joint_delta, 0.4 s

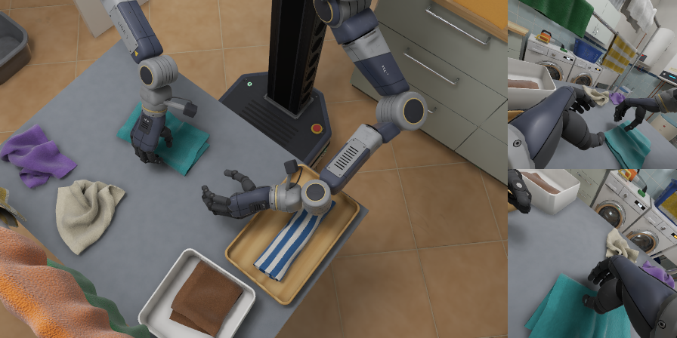R joints 11 99 -113 84 69 -54 84, 540 22 62, -11 9 -99, 99 6 -11, 30, tips 15 25 125, 21 69 125, 4 69 126, -13 70 122, -28 72 109. L joints 72 57 -86 76 137 -52 -19, 535 206 120, -5 -93 -37, -98 12 -18, 55, tips 15 -12 124, 21 -81 125, 4 -82 125, -12 -82 122, -27 -85 110. Torso joints 543. Base. Camera 766 494 1099, -30 -23 -93, -61 79 0

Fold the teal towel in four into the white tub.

R409460526365589441417501t500500500i500500500m500500500r500500500l500500500 L513530462539485576645499t500500500i500500500m500500500r500500500l500499500 B500500500
